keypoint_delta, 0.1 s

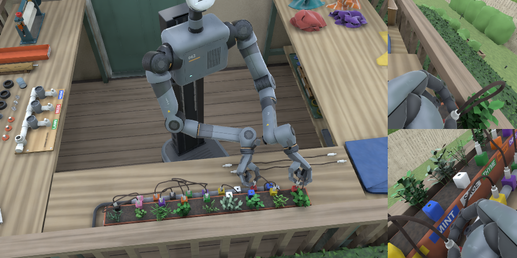R 235 1344 709, 55 51 -66, -82 20 -54, 0, tips 17 35 107, 25 58 109, 6 45 63, -14 43 56. L 400 1269 664, -30 54 -79, -95 -21 22, 0, tips 16 -36 107, 25 -58 110, 6 -45 63, -14 -44 56. Base. Camera 1412, -2 80 61, 100 3 0

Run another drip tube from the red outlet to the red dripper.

R501504496501500500501500500t503507497i499491494m500500500r500500500 L500504497498499500497499500t503493497i499510494m500500500r500500500 B500500500
